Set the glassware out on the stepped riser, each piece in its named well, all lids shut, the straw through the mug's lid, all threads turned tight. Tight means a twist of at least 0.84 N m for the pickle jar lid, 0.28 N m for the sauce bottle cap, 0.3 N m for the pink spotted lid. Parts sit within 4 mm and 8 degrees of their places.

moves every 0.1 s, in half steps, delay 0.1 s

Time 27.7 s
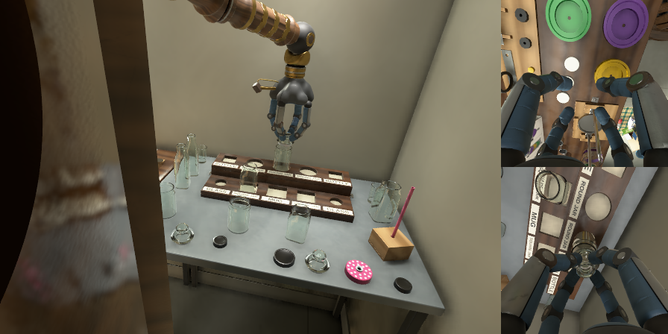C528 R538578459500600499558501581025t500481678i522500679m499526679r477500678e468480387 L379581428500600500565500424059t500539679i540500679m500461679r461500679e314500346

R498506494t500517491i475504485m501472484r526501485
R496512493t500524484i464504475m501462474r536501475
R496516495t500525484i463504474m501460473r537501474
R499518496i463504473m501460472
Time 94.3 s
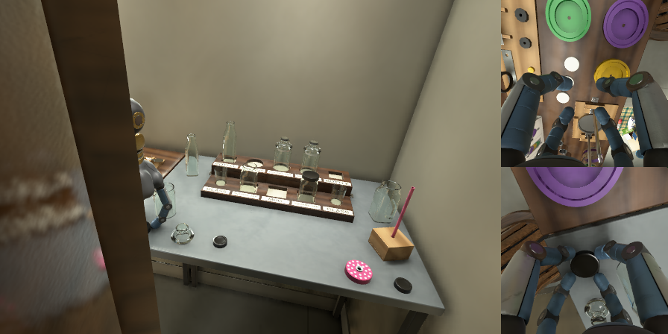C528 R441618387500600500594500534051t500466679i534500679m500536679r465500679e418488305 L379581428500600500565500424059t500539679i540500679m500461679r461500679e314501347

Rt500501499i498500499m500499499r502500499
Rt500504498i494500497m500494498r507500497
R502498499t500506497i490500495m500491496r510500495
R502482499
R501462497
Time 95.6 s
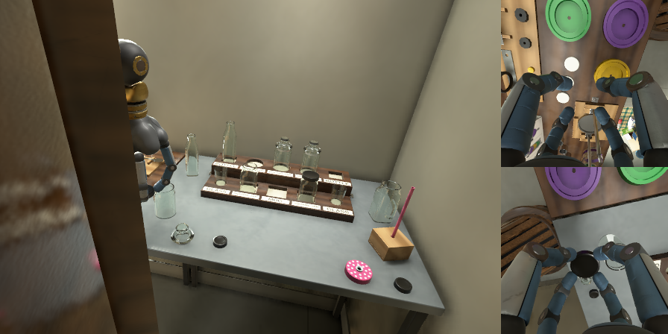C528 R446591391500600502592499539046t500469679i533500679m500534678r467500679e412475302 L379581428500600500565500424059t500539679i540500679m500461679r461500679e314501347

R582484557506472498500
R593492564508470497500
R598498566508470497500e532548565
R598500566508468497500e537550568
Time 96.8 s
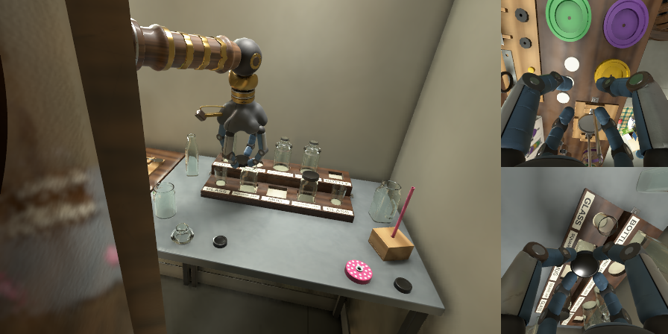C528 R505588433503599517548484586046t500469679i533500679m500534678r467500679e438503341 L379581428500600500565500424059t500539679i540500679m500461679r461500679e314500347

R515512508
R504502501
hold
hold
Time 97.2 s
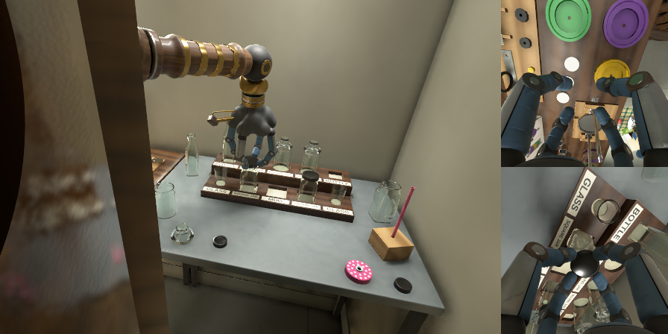C528 R510591436504598519542482589046t500469679i532500679m500534678r467500679e442506344 L379581428500600500565500424059t500539679i540500679m500461679r461500679e314501347

R501506496
R499512496
R499508498
R503502501
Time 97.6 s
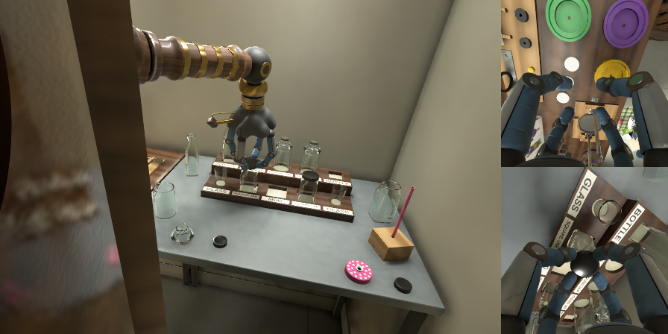C528 R509592436504598519543481588046t500469679i532500679m500534678r467500679e442507343 L379581428500600500565500424059t500539679i540500679m500461679r461500679e314501347

R503500503
R503500503498500501500
R501500504491500503500
R502502506480500504500
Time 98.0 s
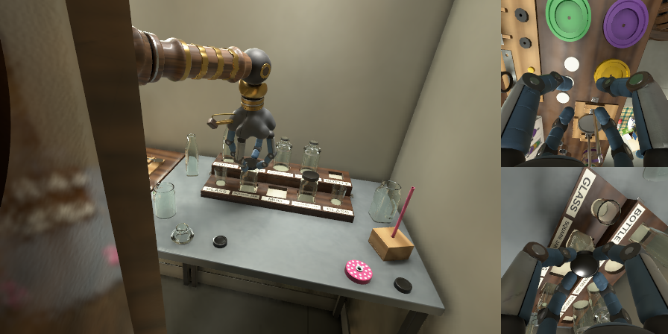C528 R510593437504598519543482589046t500469679i532500679m500534678r467500679e443507344 L379581428500600500565500424059t500539679i540500679m500461679r461500679e314501347

R503504508476498504500
R504504505477500506500
R502502499486500503500
R503500495
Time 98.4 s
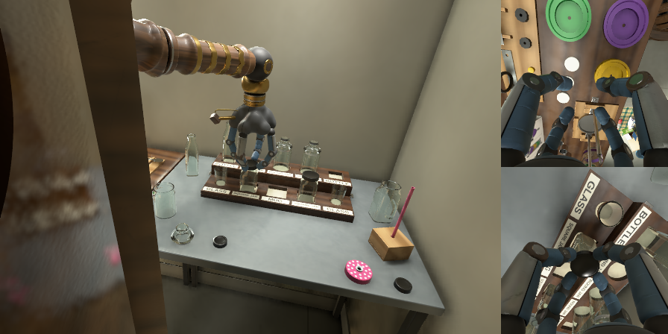C528 R510594438500600502543498590046t500469679i532500679m500534678r467500679e448504355 L379581428500600500565500424059t500539679i540500679m500461679r461500679e314501347

R500502494
R501506496501500502500
hold
hold
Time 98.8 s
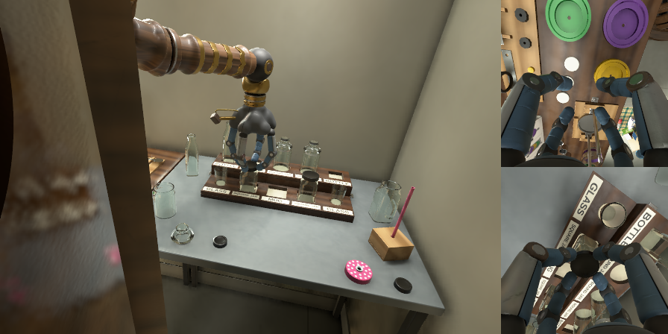C528 R510595437500600500543500590046t500469679i532500679m500534678r467500679e449504355 L379581428500600500566500424059t500539679i540500679m500461679r461500679e314501347

hold
hold
R502504499i492500497m500494498r507500498
R502506499t500504498i494500497m500495498r506500498
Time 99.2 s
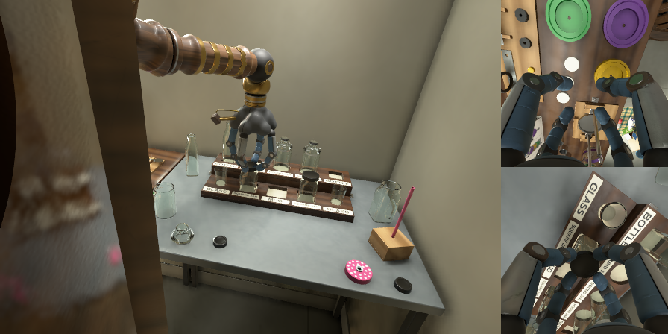C528 R510595438500600500543500590046t500469679i532500679m500534678r467500679e449504356 L379581428500600500565500424059t500539679i540500679m500461679r461500679e314501347

R502508499t500503498i495500498m500497499r504500498
R504510501t500503499i496500499r504500499
Rt500502499i497500499m500498499r503500499
R502508499m500499500
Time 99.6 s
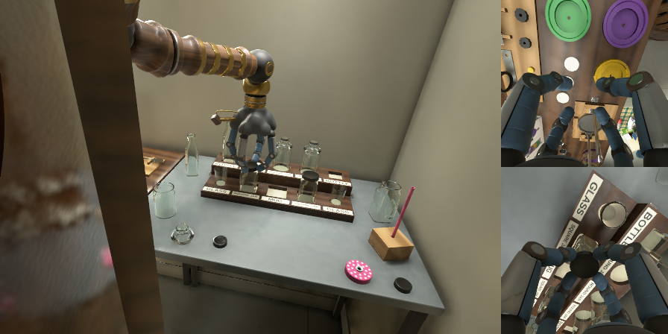C528 R510596438500600500543500590047t500468679i533499679m500534678r467499678e449504356 L379581428500600500565500424059t500539679i540500679m500461679r461500679e314501347

Ri497501499r502501500
hold
R504506499500506500500t500504499i495501499m500497499r506500499
R504504499500534500500t500511495i486500494m500487494r516499493e496480514
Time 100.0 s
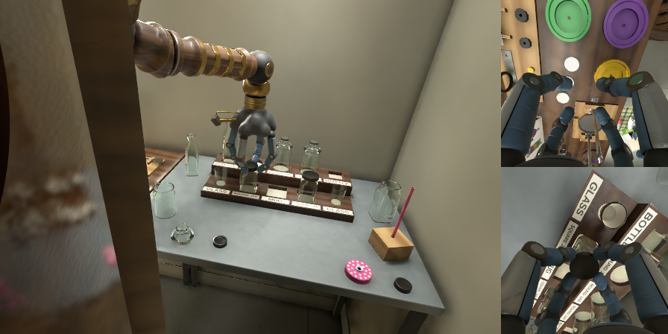C528 R510596438500600500543500590047t500468678i533500678m500535678r466500679e449504356 L379581428500600500565500424059t500539679i540500679m500461679r461500679e314501347

R502504499500566500500t500518492i475501488m500476489r526499487
R502504499500588500500t500522489i469501483m499471485r532499483
R502504499500598500500e492460526
R504504499500602500500r531498483
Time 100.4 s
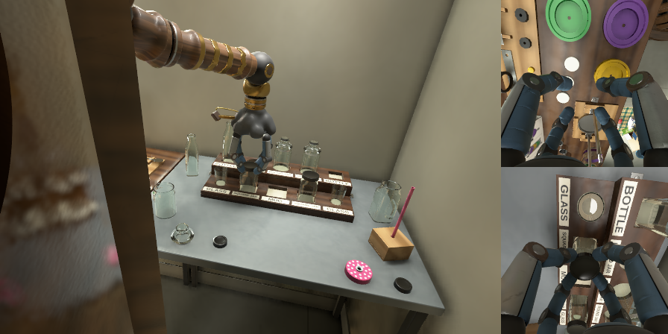C528 R510597438499600500582501557044t500470678i531500678m500533678r468501678e448499359 L379581428500600500565500424059t500539679i540500679m500461679r461500679e314500347

R503502497499602498500
R503502497499602498500m500472485e496460525
R503504497500602500500
R504502499500602500500
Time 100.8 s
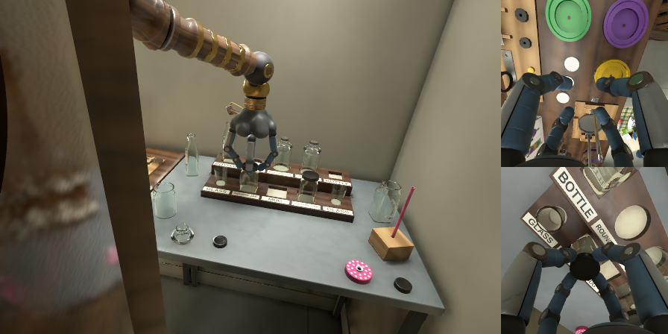C528 R510597438500600500600500494043t500470678i531500678m500533678r468501678e446490365 L379581428500600500566500424059t500539679i540500679m500461679r461500679e314501347

R502502499500602500500e502462525
R501504497499594498500i471502484r531496483
R501502497499580498500
R502502499500554500500i470507484m494471485r530493484
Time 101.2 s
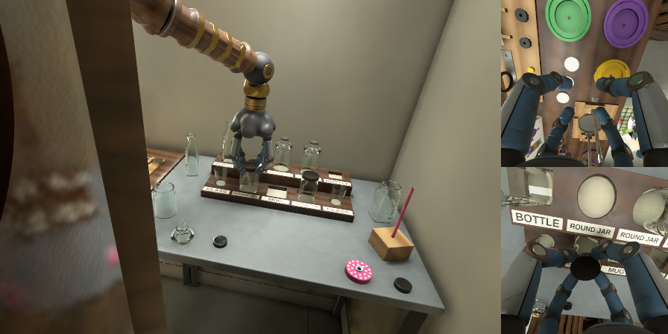C528 R510597438500600500564500424043t500470678i531495678m506533677r469504678e446482369 L379581428500600500565500424059t500539679i540500679m500461679r461500679e314501347

R503502497i470512484m488471485r529489484
R503502495500508500500i472514485m485471485r530485484
Ri472516485r530484484
Ri472517485m484471485r530483483
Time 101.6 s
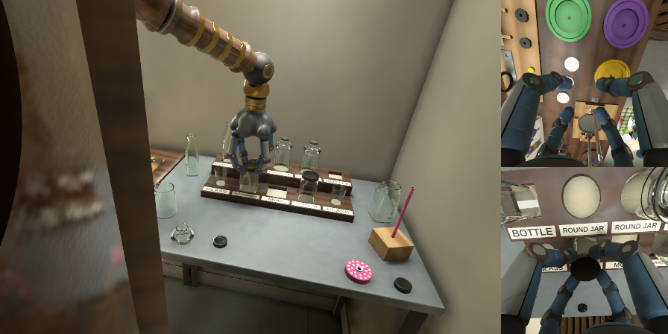C528 R510597439500600500551500414042t500471678i530493677m508533677r468506678e446480370 L379581428500600500565500424059t500539679i540500679m500461679r461500679e314501347

R501502496500512500500
R501502496500526500500i472515485m482472485
R501500496500526500500
Ri473514485m480472485r531485482
